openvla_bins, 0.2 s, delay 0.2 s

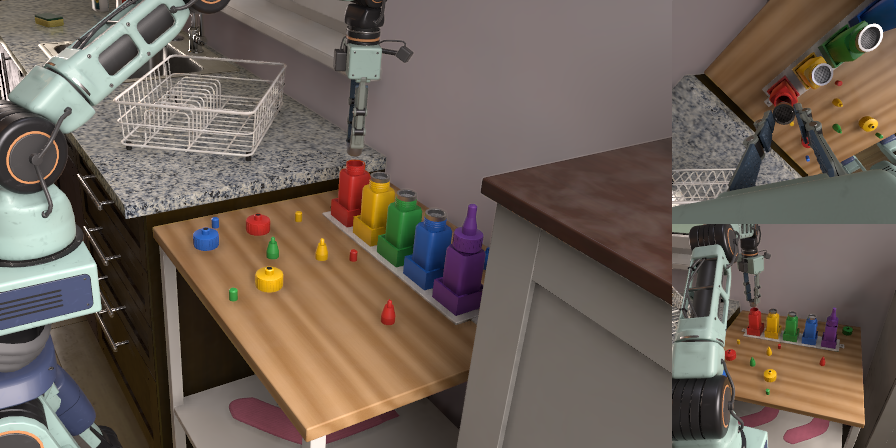R 39 -178 1459, -6 89 45, 12 46 -88, 36. Base. Camera 700, 5 -89 -46

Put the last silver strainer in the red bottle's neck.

128 129 128 128 128 128 53 128 128 128
